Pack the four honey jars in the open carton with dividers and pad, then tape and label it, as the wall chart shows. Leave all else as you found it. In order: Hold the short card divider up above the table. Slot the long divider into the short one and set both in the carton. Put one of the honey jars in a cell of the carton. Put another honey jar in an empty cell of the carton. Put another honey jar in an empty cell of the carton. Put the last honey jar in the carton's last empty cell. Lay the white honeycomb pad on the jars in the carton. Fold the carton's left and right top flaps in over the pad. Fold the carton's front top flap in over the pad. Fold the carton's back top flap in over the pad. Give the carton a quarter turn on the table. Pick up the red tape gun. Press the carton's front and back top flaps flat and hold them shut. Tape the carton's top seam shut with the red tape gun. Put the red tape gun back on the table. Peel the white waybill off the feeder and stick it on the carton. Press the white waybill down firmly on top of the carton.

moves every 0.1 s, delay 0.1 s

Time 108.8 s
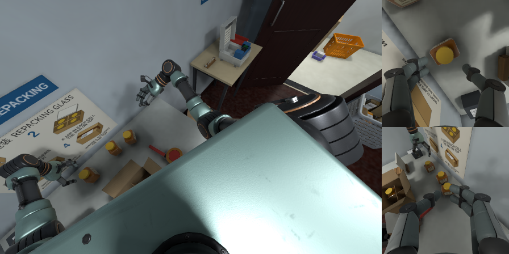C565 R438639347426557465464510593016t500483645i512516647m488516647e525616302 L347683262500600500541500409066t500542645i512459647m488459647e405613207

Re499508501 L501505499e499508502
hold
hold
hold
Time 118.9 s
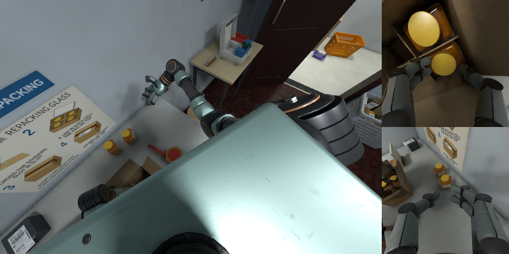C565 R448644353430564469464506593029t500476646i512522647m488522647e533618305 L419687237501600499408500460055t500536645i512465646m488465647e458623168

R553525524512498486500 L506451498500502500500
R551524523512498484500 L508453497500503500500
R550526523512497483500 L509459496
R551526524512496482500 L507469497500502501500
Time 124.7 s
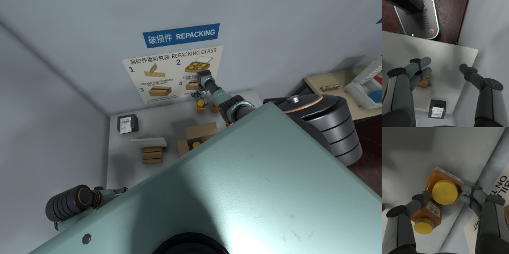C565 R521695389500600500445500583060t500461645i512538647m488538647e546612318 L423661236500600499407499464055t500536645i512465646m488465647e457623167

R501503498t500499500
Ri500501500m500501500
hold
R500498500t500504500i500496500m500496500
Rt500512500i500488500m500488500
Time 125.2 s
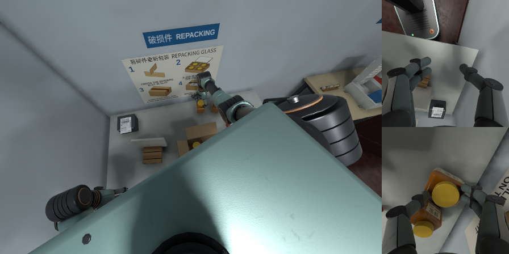C565 R521696389500600500445500583061t500460645i512538646m488538646e546612318 L423661236500600499407499464055t500536645i512465646m488465647e457623167

Rt500512500i500488500
Rt500501500i500499500m500499500
Rt500505498i500498499m500498499
R500499499t500515496i500491498m500491498
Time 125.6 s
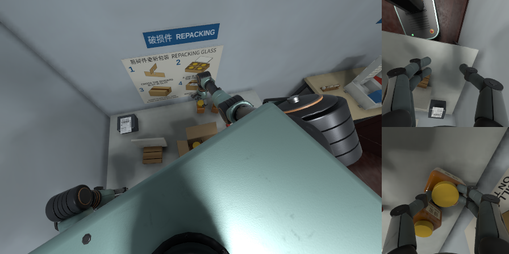C565 R521696389500600500445500583047t500467646i512531647m488531646e546612318 L423661236500600499407499464055t500536645i512465646m488465647e457623167

Rt500523493i500483496m500483496
hold
Rt500524492i500481495m500481495
hold
R500497499i500482495
R500492499
R500486499
R500477499
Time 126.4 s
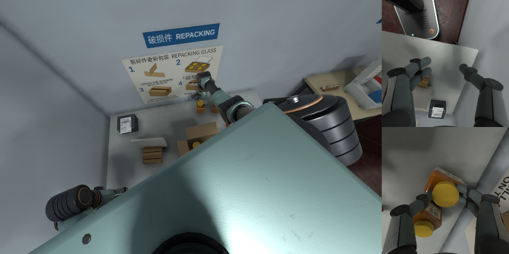C565 R521695389500600500445500583043t500469645i512529646m488529646e547612316 L423661235500600499407499464055t500536645i512465646m488465647e457623167

R500473499
R500478499
hold
hold
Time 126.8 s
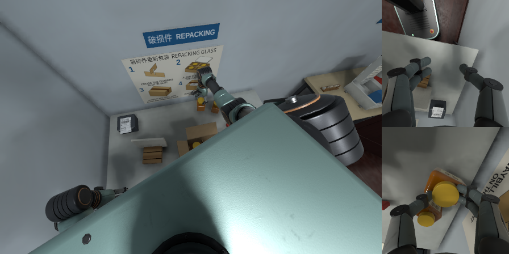C565 R521687389500600500445500583043t500469645i512529646m488529646e549613316 L423661235500600499407499464055t500536645i512465646m488465647e457623167

hold
hold
R499489493500498500500
R497481485501494500500
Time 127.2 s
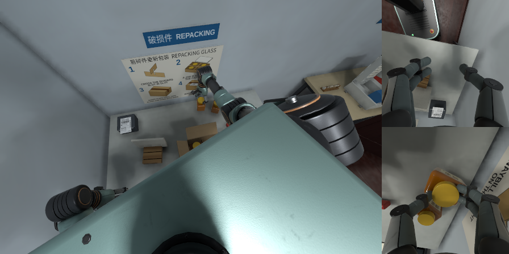C565 R521687389500600500445500583043t500469645i512529646m488529646e550614315 L423661235500600499407499464055t500536645i512465646m488465647e457623166

R495470476501488499500
R493460467501482498500
R494454459501477498500
R498455453501473498500
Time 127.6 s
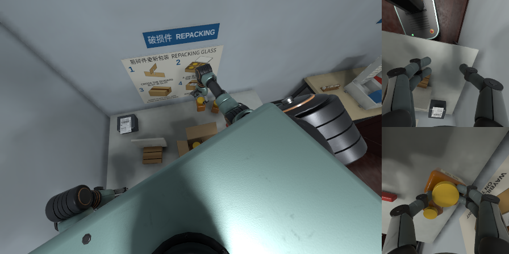C565 R519674378501600502429500571043t500469645i512529646m488529646e556620305 L423661235500600499407499464055t500536645i512465646m488465647e457623167

R504459449501470498500
R508463448500468498500
R511469449502468500500
R513473450504469501500
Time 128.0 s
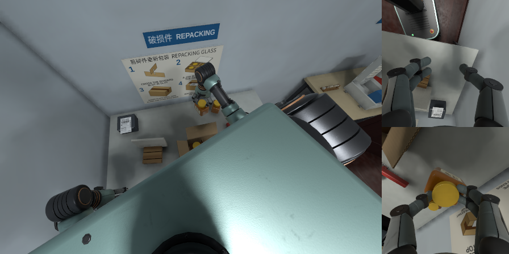C565 R520660361503600504408501540043t500469645i512529646m488529646e564623297 L423661235500600499407499464055t500536645i512465646m488465647e457623167

R516476451504469502500
R517477450504468502500
R517479449502468501500
R517483448500469499500
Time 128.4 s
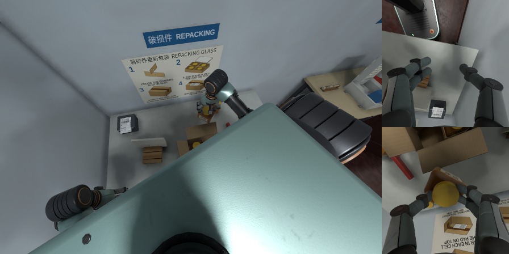C565 R527650339496599511400497491043t500469645i512529646m488529646e591617286 L423661236500600499407500464055t500536645i512465646m488465647e457623167

R517492447496469496500
R515505449493471493500
R512522459493473494500
R508536470495476497500
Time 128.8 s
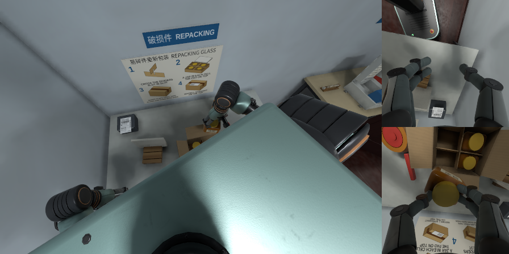C565 R534649318499600504413501450043t500469645i512529646m488529646e601612275 L423661236500600499407499464055t500536645i512465646m488465647e456623167

R505536483498483499500
R502527492499489500500
R500512499
R500503500
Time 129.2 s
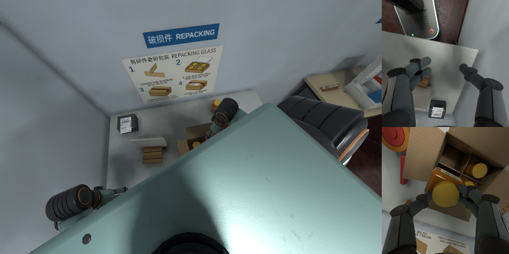C565 R536663312500600501427500432043t500469645i512529646m488529646e598615263 L423661236500600499407499464055t500536645i512465646m488465647e457623168

hold
R499497499500500500500
hold
hold
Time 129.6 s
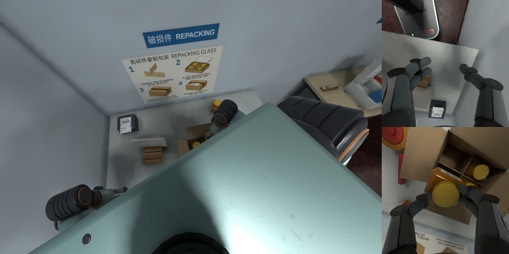C565 R536664312500600501427500431043t500469645i512529646m488529646e597616262 L423661236500600499407499464055t500536645i512465646m488465647e457623167

R500505499
R500514499
R500524499
R500531499
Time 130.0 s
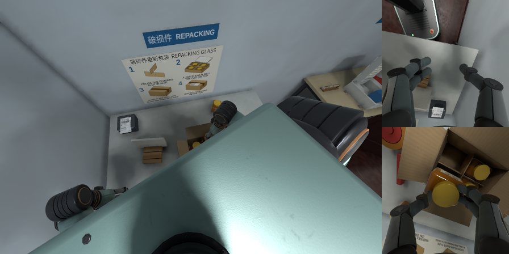C565 R536668312500600500427500432043t500469645i512529646m488529646e594617258 L423661236500600499407499464055t500536645i512465646m488465647e457623167

R500535499
R500535499
R500534499
R500532499
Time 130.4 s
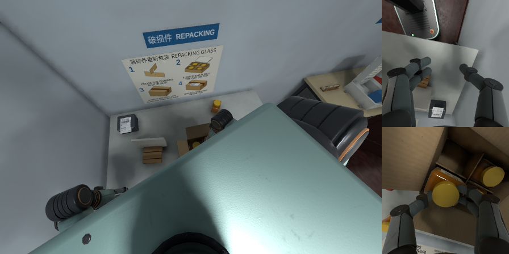C565 R536684312500600500427500432043t500469645i512529646m488529646e588620252 L423661236500600499407499464055t500536645i512465646m488465647e457623168

R500524499
R500514500
R500506500
R500504499t500518495i500486497m500486497
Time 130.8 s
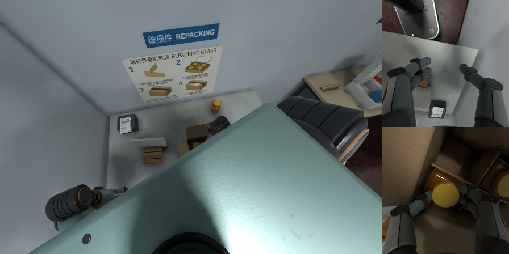C565 R536694312500600500427500432043t500469645i512529646m488529646e585621251 L423661236500600499407499464055t500536645i512465646m488465647e457623168

Rt500506499i500495499m500495499
Rt500499500i500501500m500501500
Rt500498500i500502500m500502500
R500500500t500498500i500504500m500504500
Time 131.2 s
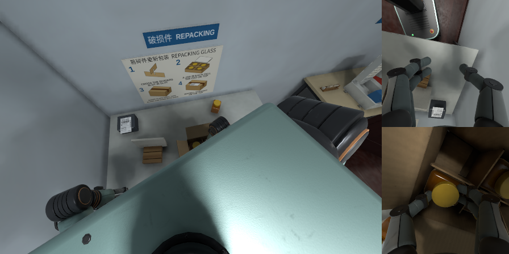C565 R536694312500600501427500431046t500467645i512530646m488530646e585621251 L423661236500600499407499464055t500536645i512465646m488465647e457623168

Rt500497500i500504500m500504500
hold
Ri500503500
hold
Rm500501500
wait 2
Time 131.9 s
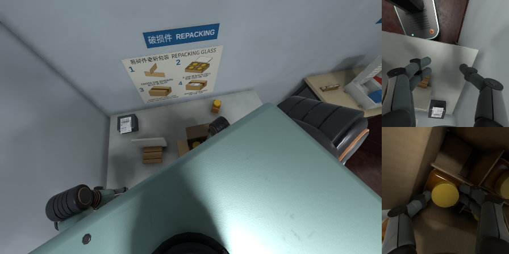C565 R536694312500600501427500432054t500464645i512535646m488535646e585621251 L423661236500600499407499464055t500536645i512465646m488465647e457623168

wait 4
R501490500
R501479501
R500464500500499500500
R501452500500498500500t500496500i500504500m500505500
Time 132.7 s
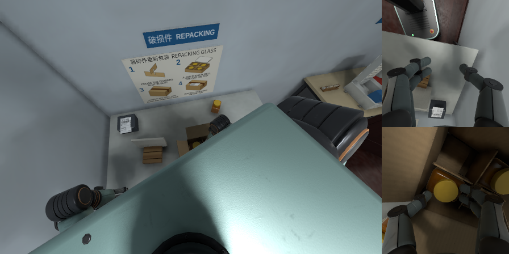C565 R536686313500600501427501431054t500464645i512535646m488535646e588620252 L423661236500600499407499464055t500536645i512465646m488465647e457623168

R504442503499497499500t500494500i500506500m500506500
R508441507499497498500
R512452512499497498500
R515466515
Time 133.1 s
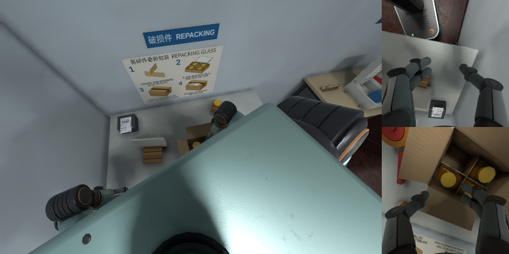C565 R539664315502600501430502428065t500458645i512540646m488540646e602612269 L423661236500600499407500464055t500536645i512465646m488465647e457623168

R520483520499498499500
R524496525499498499500
R526507534499498499500
R525513546500499499500
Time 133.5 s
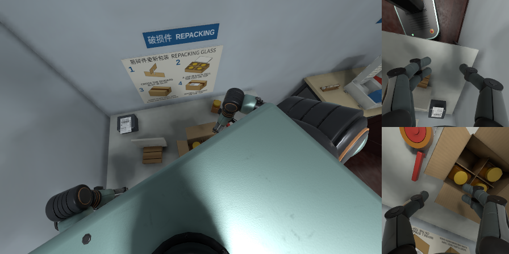C565 R548661326504600499432502426065t500458645i512541646m488540646e616589292 L423661236500600499407499464055t500536645i512465646m488465647e456623167

R520516557
R513516563
R506514563
R501513564501501500500
